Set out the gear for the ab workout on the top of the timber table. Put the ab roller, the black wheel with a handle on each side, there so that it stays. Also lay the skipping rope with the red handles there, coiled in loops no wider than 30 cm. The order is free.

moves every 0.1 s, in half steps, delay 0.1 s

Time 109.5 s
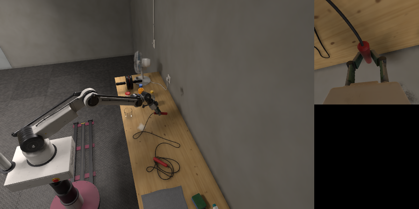C542 R509811565549587503493500600026e386706492

R505364456504494513500
R506368450508500514500
R507370446512508514500
R508370442514516515500
R509372437516524513500
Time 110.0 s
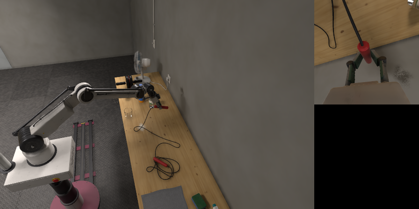C542 R511783556540591508492495600026e384689482

R510376433518530511500
R510378429520534512500
R511380427520538512500
R511380425520544512500
R511380423521548510500
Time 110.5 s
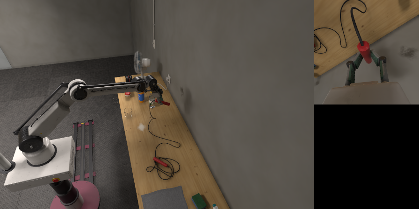C542 R513756541534593512516481597026e381677472

R511382423523552508500
R512382421523554506500
R512384421524556504500
R512382419522558504500
R514384419522558502500
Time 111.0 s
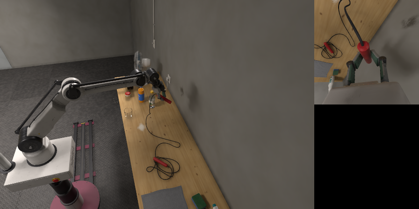C542 R515731524534593515553468579026e377667462

R514384417522558500500
R514386417523554496500
R513386415521550494500
R513386413520544491500
R515388411518538489500
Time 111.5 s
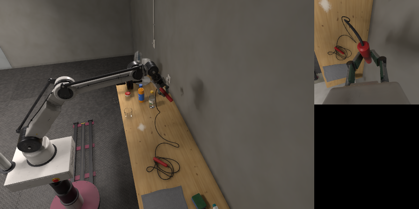C542 R518706507541590515578457546026e372660454

R515388411517530485500
R516390409513524482500
R516390409510520477500
R516390407508516475500
R516390407507514473500
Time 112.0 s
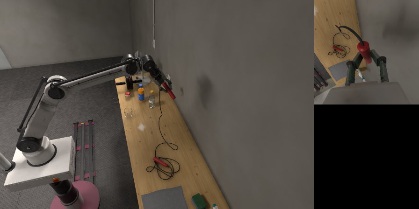C542 R521683488554583514579444525026e366654445

R516388407507512471500
R515386413505512468500
R516382420506510466500
R513376427506510465500
R513372433507508461500
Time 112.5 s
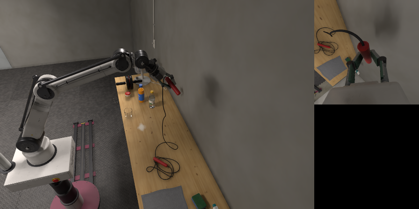C542 R524658469571569513567428515026e359648439

R512368441507508459500
R509362449505506456500
R509360459506506454500
R508358465506506452500
R507354473506504450500
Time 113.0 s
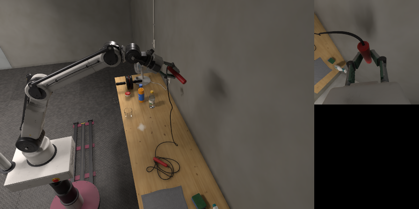C542 R527630457589545511544411509026e353645435

R506354479507502448500
R504352487505502446500
R502352490506502444500
R501350496506502442500
R500352498506500442500
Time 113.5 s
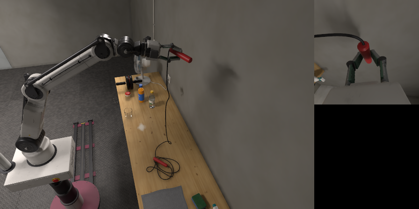C542 R528598453599509511509400504026e353645435

R500356500506500442500
R500366500505500446500
R500390502506500454500
R500418502504500464500
R500452502
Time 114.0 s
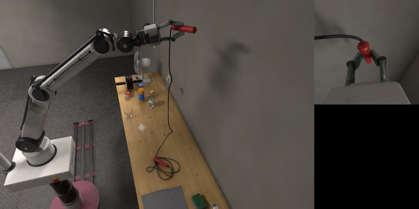C542 R527571453596473510473404500026e362650435

hold
R502494500501500496500
hold
hold
hold
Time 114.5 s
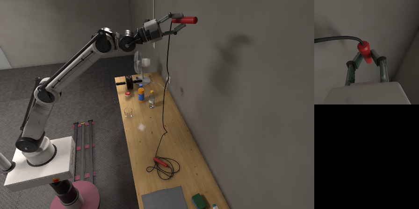C542 R527566453594466510466406499026e364651436

hold
hold
hold
hold
hold
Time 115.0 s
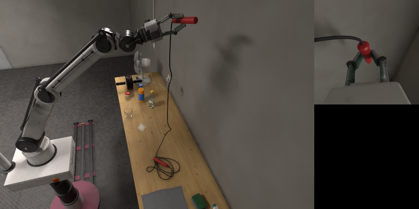C542 R528566453594466510466406499026e364651436

hold
hold
hold
hold
hold
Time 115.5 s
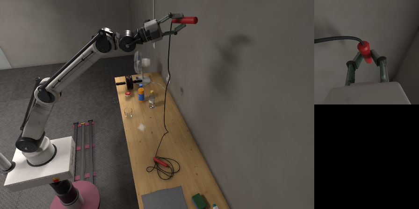C542 R528566453594466510466406499026e364651436

hold
hold
hold
hold
hold
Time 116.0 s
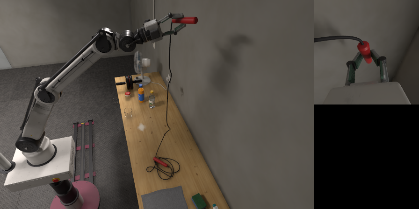C542 R528566453594466510466406499026e364651436

hold
hold
hold
hold
hold
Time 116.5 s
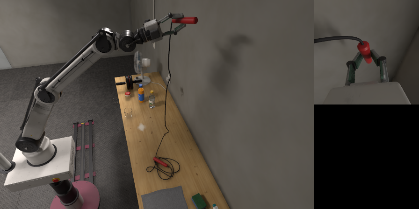C542 R528566453594466510466406499026e364651436

hold
hold
hold
hold
R512516502500500502500
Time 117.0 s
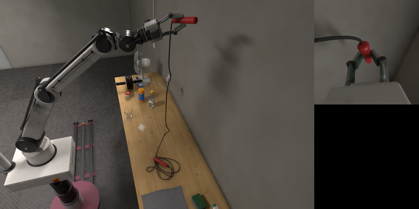C542 R528566453594466510466406499026e364651436

R526534504499500506500
R544558504498500512500
R555576501499500518500
R556586493498502522500
R553590485498502524500
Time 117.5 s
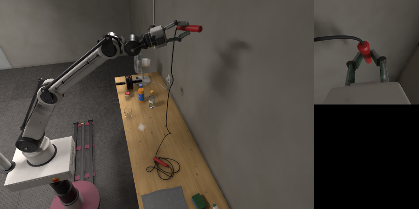C542 R536578453596474510474403500026e368654436

R549592476500504526500
R546592467502504527500
R539592460503504529500
R534592455505504531500
R527590450506506534500
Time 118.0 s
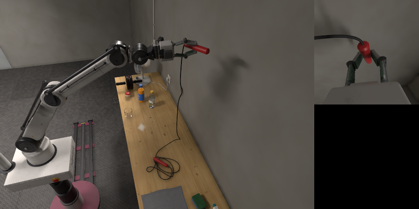C542 R546598447599493507493400500026e371656434

R520590445510506534500
R514590442512508535500
R506590440516510535500
R496590438518510538500
R488592439519512542500
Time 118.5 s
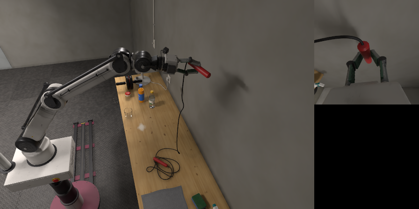C542 R548617435598517502517402490026e372657431

R480590442521512542500
R471590444521514542500
R462588447523516541500
R454586451521516540500
R447584456522518538500
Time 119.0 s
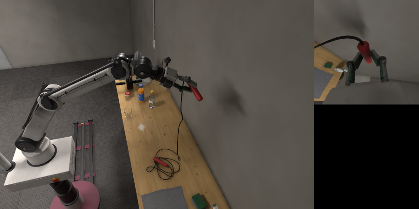C542 R542636423589545498542414471026e369655427

R442582462522518538500
R437580467522518536500
R431580474520518536500
R428578480519518534500
R425578485519518534500
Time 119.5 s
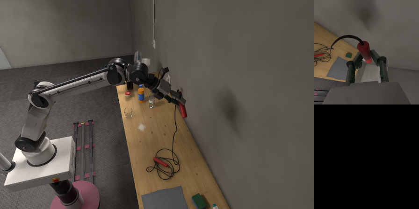C542 R529653416575566496557433453026e361649426

R424576491519518532500
R423576499517518529500
R424574507518518527500
R423574513516518527500
R426574520516518525500
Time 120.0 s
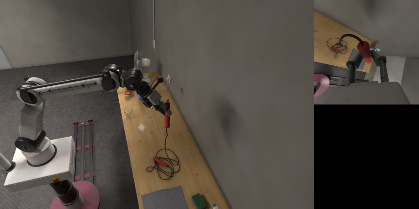C542 R512670416559580496561452437026e350643426

R427574526514518525500
R429574533514516523500
R432574539513516520500
R440574544513514520500
R445574551511514518500
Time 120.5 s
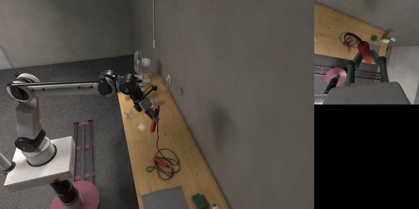C542 R498686423546589498559468426026e341639428

R449574558511514518500
R457574562511514518500
R463574565511514516500
R473572562509514516500
R482552546
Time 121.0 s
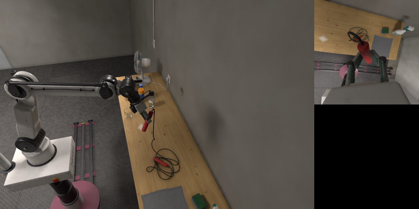C542 R489702436535594501554481418026e338639430

hold
hold
hold
hold
hold
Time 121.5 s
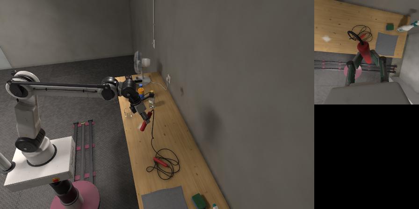C542 R488705439533594502552483417026e339639431

hold
R498526524503506505500
R496552548505510509500
R499572567506514513500
R504578570506514513500
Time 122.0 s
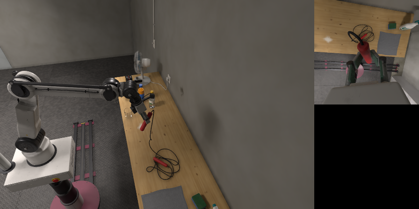C542 R487712445530596502549487414026e342640433

R513578565508516514500
R519580564508518514500
R530580560506518513500
R535580557506520513500
R543580548504522513500
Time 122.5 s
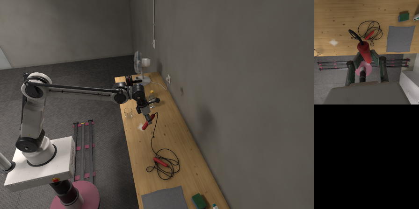C542 R492729458521598503538495408026e354646437

R547580543504524513500
R553582535504524513500
R556582528504526511500
R558584516502528511500
R559584508502530511500
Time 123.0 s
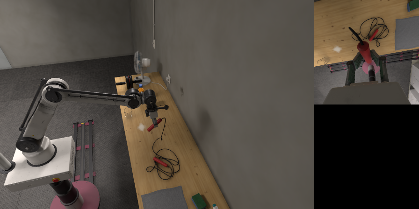C542 R503746465512599503521500402026e372658442

R559584500500532510500
R558586492500532510500
R554586481502534513500
R547588472501536516500
R541588462503538521500
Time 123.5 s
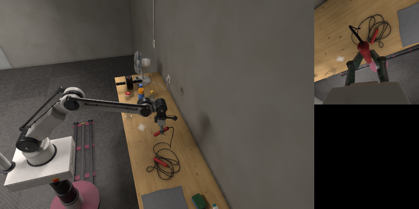C542 R515764463503600501496502400026e389675443

R534588457502538523500
R524588453503540527500
R517588450505540529500
R509588447509542530500
R504586444511542530500
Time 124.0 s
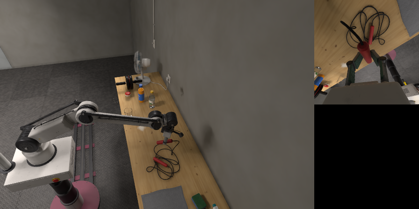C542 R520783454485599506467501406026e404699438

R494584440513542531500
R488582439515540529500
R478580441516540527500
R469580444518540525500
R456578452516538523500
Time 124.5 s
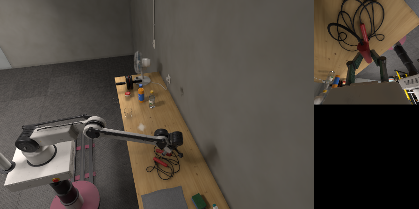C542 R517801441470592523440501420026e411717428

R448576461517536521500
R438574471515534517500
R434572485514532515500
R432572496512530510500
R434570509511528508500
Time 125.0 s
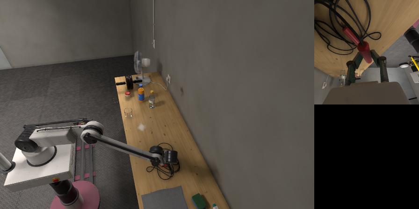C542 R504817436467585542422500438026e410714420

R440566518507526505500
R449562526504524503500
R460560532502522502500
R468558533500520502500
R482556531500522500500
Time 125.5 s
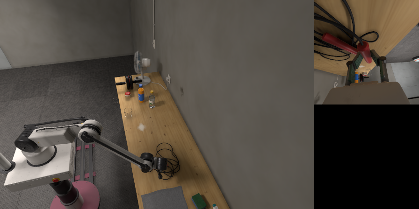C542 R494831441473582550412500453026e409711419

R493552527500522500500
R509544520500524500500
R516534511500524500500
R515522505
hold
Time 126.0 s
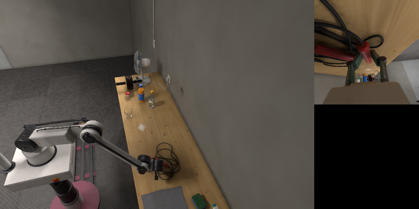C542 R495840445482583553405500468026e410714420

hold
R502500500500502500500
hold
hold
hold
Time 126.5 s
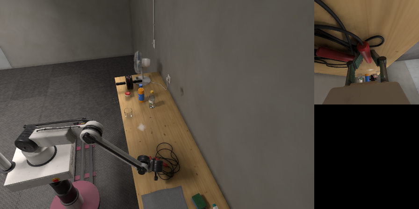C542 R495840445483583554405500469026e410714420

R502480500500498498500
R504460501501496496500
R510432504499490494500
R513412506499486494500
R523394508493480491500
R531380507488474488500
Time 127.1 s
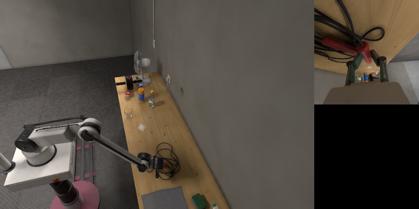C542 R497829445482583552407503464026e407705421

R537372508481470482500
R541372507473466477500
R544372504467466470500
R549372500463464465500
R551372497462466461500
